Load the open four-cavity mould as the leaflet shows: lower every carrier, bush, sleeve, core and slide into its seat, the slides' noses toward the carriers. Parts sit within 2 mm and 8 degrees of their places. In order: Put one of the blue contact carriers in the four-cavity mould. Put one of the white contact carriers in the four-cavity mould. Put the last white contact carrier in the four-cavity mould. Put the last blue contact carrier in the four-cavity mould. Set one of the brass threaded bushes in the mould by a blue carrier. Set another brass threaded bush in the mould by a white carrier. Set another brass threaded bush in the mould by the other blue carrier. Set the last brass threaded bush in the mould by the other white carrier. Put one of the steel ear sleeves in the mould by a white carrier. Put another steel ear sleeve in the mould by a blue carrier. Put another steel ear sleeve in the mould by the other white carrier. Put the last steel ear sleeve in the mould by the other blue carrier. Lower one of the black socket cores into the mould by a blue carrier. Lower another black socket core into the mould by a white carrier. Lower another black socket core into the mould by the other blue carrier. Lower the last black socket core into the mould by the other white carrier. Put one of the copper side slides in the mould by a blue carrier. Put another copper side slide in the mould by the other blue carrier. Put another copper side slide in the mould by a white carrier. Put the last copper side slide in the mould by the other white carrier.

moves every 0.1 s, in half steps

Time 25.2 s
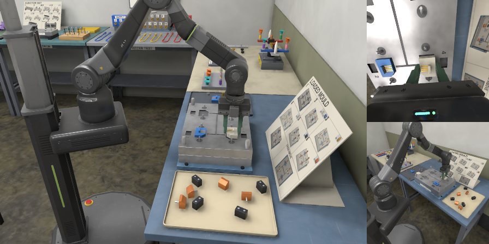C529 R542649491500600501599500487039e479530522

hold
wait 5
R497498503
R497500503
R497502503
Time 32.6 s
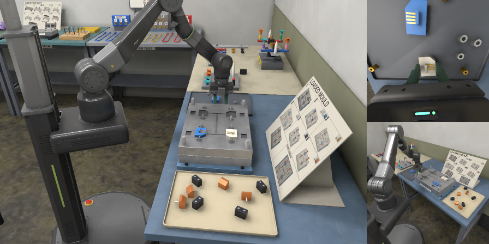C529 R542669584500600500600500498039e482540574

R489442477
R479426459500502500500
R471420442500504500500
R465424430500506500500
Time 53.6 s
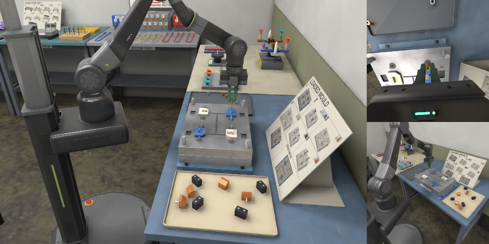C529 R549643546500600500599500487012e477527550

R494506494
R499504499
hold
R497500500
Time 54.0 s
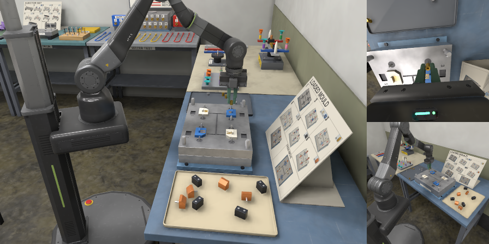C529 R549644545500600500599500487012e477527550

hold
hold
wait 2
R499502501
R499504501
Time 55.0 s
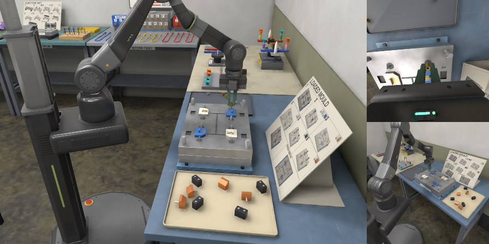C529 R549647546500600500599500487012e478528550

R497516500
R497514500
R497512500
hold
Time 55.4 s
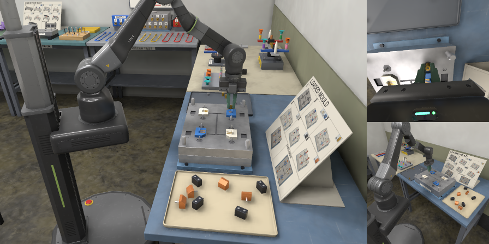C529 R549651546500600500599500487012e480530550

hold
R497502500500502500514
hold
hold
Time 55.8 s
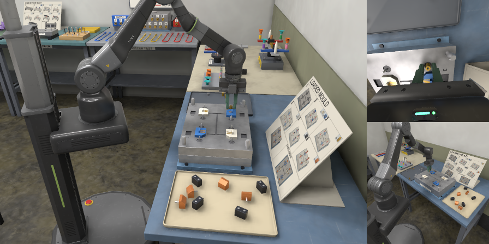C529 R549651546500600500599500486026e480530550

hold
hold
hold
R499486501
R500474506
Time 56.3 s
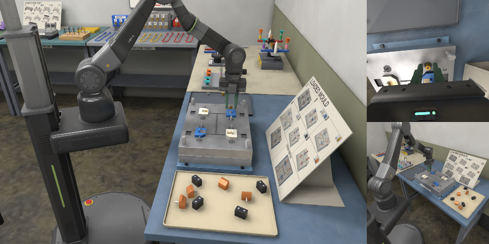C529 R549649546500600500599500486026e479530550

R500468523
R501474547
R503492575
R505510596
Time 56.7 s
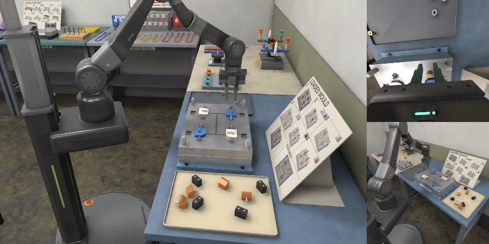C529 R549646558500600500599500486026e477529555

R504524605
R506528606
R504532605
R506532603
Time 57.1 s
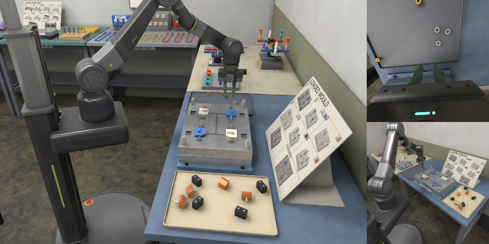C529 R551653581500600499599500486026e480535568

R506534603
R506534603
R503532603
R504530602
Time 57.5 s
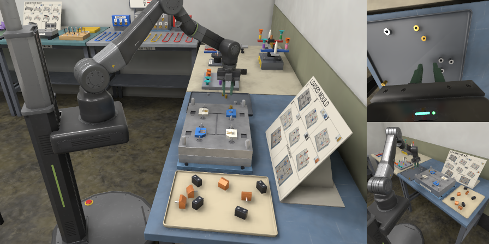C529 R553659601500600499599500486026e482544581

R505526591501498499500
R503522575
R502514548
R501508521
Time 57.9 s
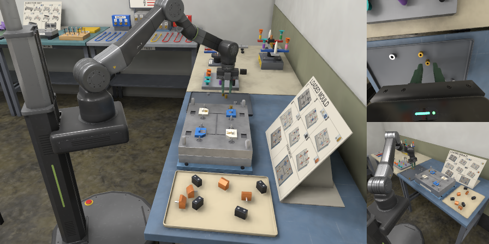C529 R554665618500600500599500487026e483553590

R500504506
R497502500
R499502499
hold
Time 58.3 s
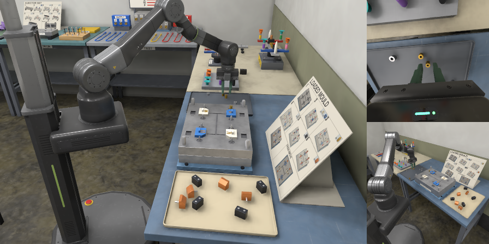C529 R554666619500600500599500487026e483554590

hold
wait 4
R499498496
hold
hold
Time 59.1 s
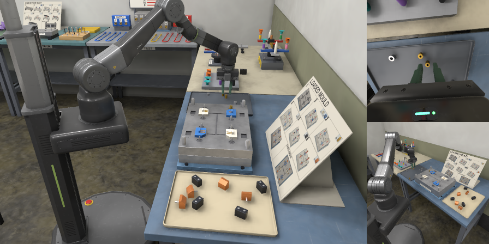C529 R554666618500600500599500487026e483554590

hold
R499502499
R497506497
R497512497
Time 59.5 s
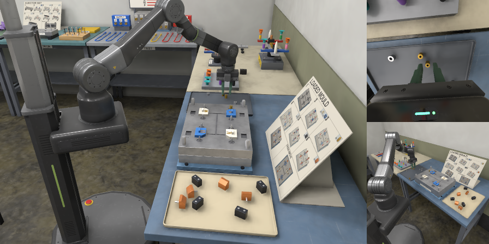C529 R554667618500600500599500487026e483554590

R499514499
R499514499
R499512499
R499508499
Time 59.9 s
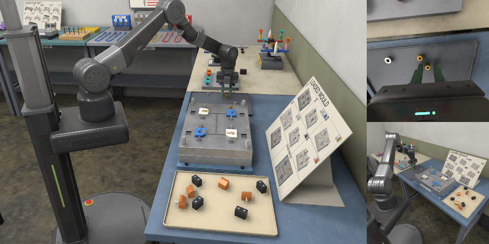C529 R554670618500600500599500487026e484556591

R499504499
hold
hold
R499498499500500500474
hold
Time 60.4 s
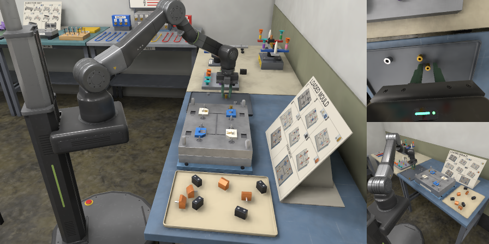C529 R554671618500600500599500487026e484556591

hold
hold
hold
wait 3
R496490490
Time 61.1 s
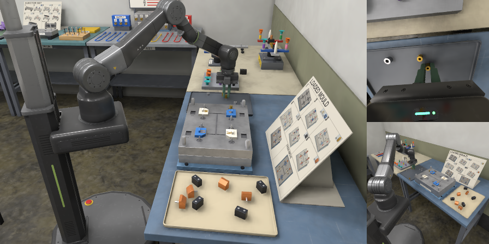C529 R554671618500600500599500487012e484556591

R490480479
R478466454
R467456432
R460448416
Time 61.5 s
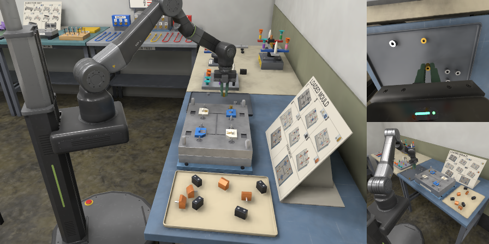C529 R548663607501600500599500487012e481547586

R457446413
R457444413
R457444410
R456446409
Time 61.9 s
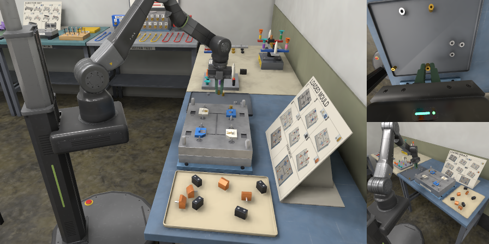C529 R539651588500600500599500487012e473532574

R456450409
R454458408
R453468406
R453480403
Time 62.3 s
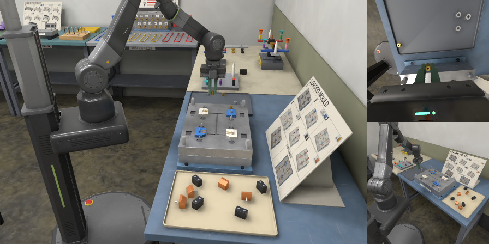C529 R529643568500600500599500487012e465520562

R452492402
R456500412
R463502427
R476504453
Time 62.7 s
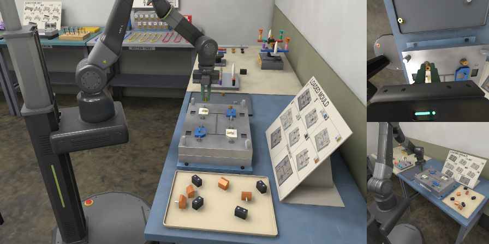C529 R521643550500600500599500487012e460515552

R489504477
R496504493
R497504500
hold
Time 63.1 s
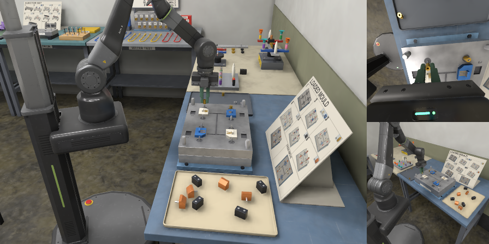C529 R520645549500600500599500487012e460515551

hold
hold
R499500499
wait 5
R497498503
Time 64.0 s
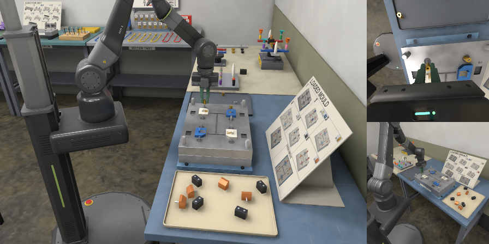C529 R520645549500600500599500487012e460515551

hold
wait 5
R497500500
R497502503
R497506503
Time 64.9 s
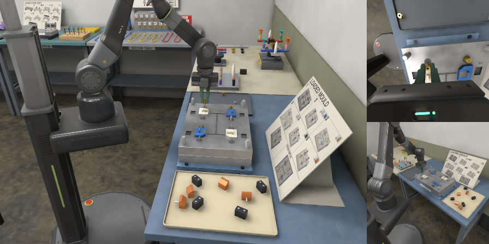C529 R520645549500600500599500487012e461515551

R497508500
R499510499
R499512499
R497516500
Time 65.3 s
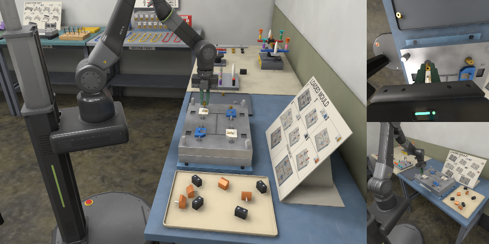C529 R520648549500600500599500487012e462517552

R497518500
R497516500
R497512500
hold
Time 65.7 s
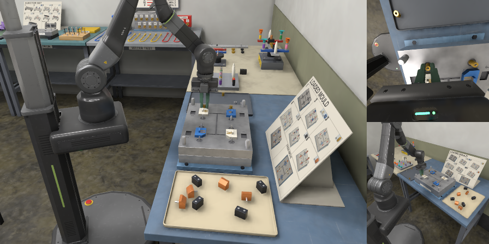C529 R520651549500600500599500487012e465518552

hold
R497502500500500500515
R497502500500500500514
hold
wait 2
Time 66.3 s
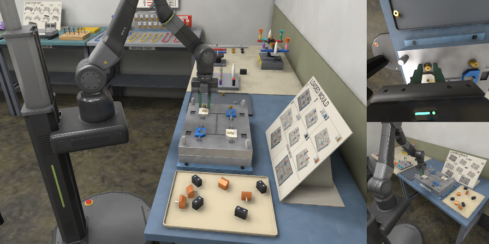C529 R520652549500600500599500487027e465518553

hold
hold
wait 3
R500488500
R501476504
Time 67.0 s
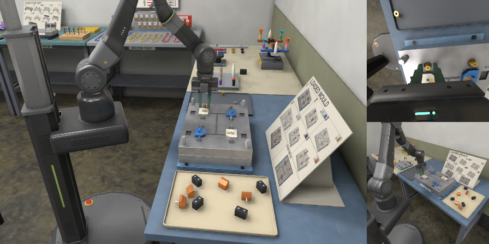C529 R520650549500600500599500487026e464518552

R505466520
R512466538
R525480563
R532496584
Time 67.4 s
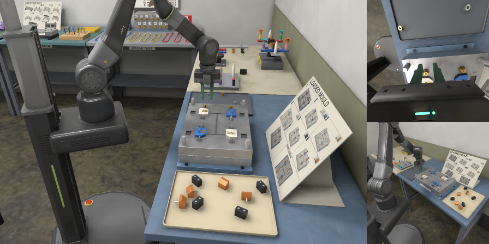C529 R524645560500600500599500487026e462517555

R534510595
R536518597
R536524594
R536526594
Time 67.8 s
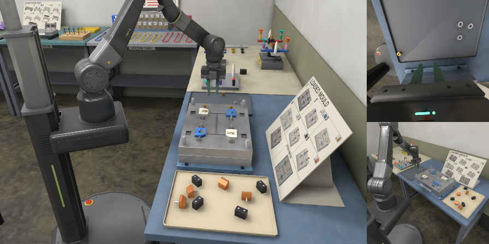C529 R533649581500600499599500487026e467524567

R534530592
R534532592
R534532592
R536532594
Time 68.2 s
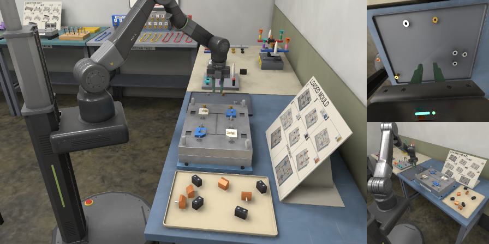C529 R541656601500600499599500487026e474534579

R537532592
R536530591
R532526584
R526522572
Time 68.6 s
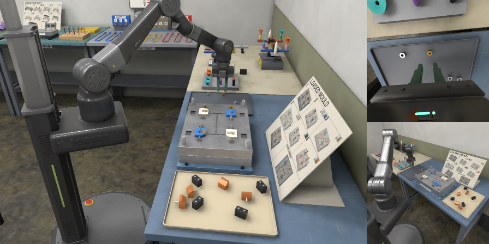C529 R548662619500600499599500487026e479548590

R518514547
R510508521
R503504506
R500504500
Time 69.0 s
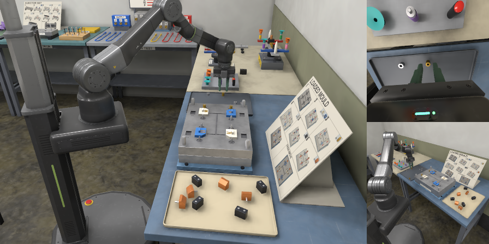C529 R550665626500600500599500487026e480554594

hold
hold
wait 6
R499498496
hold
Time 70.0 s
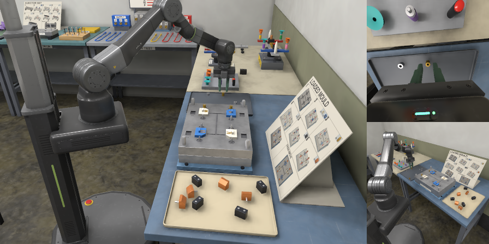C529 R550665625500600500599500487026e481554594

hold
hold
R499502499
R499506499
R500512497
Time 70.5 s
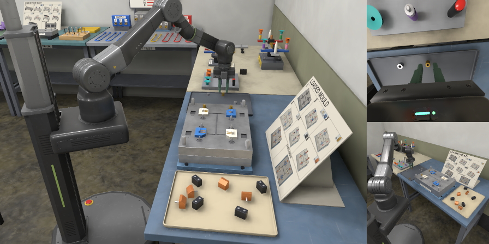C529 R550666625500600500599500487026e481554594

R500514497
R499514499
R499512499
R499508499
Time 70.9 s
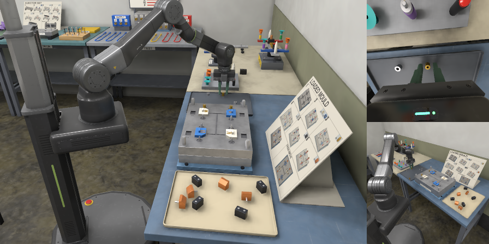C529 R551670625500600500599500487026e482556595

R499504499
hold
R499500499500500500474
hold
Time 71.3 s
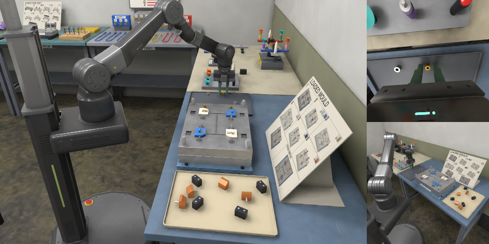C529 R551670625500600500599500487026e482557595

hold
hold
hold
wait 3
R496490490
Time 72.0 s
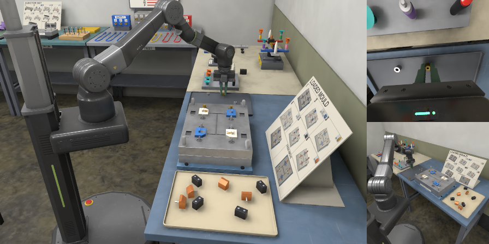C529 R550670625500600500599500487011e482557595

R493480479
R486466452
R480456428
R477448413
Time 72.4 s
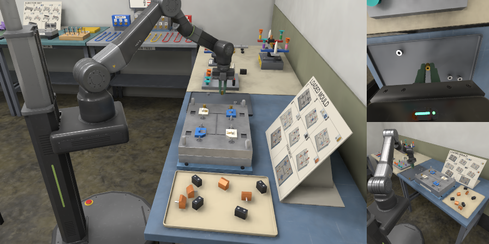C529 R547663614500600500599500487011e480548589

R476446409
R474446408
R473446406
R473446406
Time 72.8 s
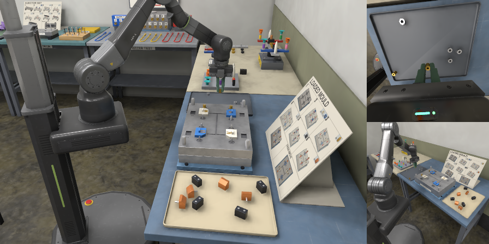C529 R542651594500600500599500487011e474534577

R473450406
R473456404
R473464401
R471476396
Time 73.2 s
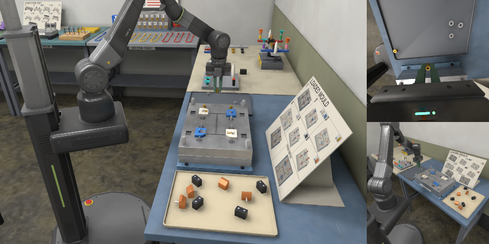C529 R536643573500600500599500487011e468523564

R471488396
R471494396
R470498395
R470498395
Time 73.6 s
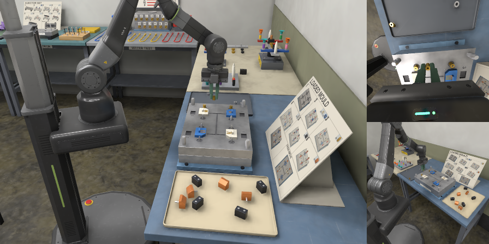C529 R530642550500600500599500487011e465518553

R470498395
R470498395
R470498395
R469498396
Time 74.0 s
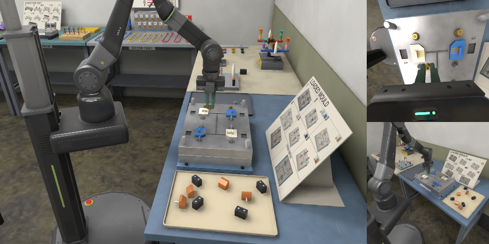C529 R523642527500600500599500487011e462515542

R469500396
R470500395
R471498396
R470498398
